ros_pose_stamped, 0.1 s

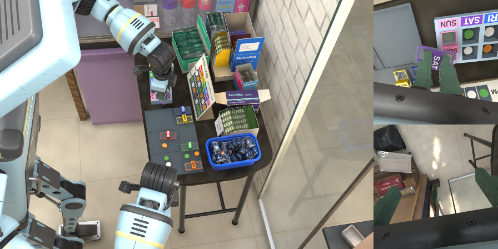R 400 -164 950, 0 0 -100, 0 100 0, 110. L 419 347 764, 1 0 -100, 32 95 0, 12. Base. Camera 415 -580 2066, 5 52 -85, 100 -6 2
right_pose: {position: {x: 0.3999, y: -0.1639, z: 0.9495}, orientation: {x: 0.000, y: 1.000, z: 0.000, w: 0.000}}
right_gripper: {position: 0.1100}
left_pose: {position: {x: 0.4194, y: 0.3472, z: 0.7644}, orientation: {x: 0.164, y: 0.987, z: 0.000, w: 0.004}}
left_gripper: {position: 0.0122}
base: {forward: 0.0000, left: 0.0000, turn_left: 0.000}

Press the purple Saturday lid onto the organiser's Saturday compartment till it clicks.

right_pose: {position: {x: 0.3998, y: -0.1639, z: 0.9494}, orientation: {x: 0.000, y: 1.000, z: 0.000, w: 0.000}}
left_pose: {position: {x: 0.4197, y: 0.3624, z: 0.7634}, orientation: {x: 0.308, y: 0.952, z: 0.004, w: 0.002}}
left_gripper: {position: 0.0085}
base: {forward: -0.0001, left: 0.0001, turn_left: 0.000}
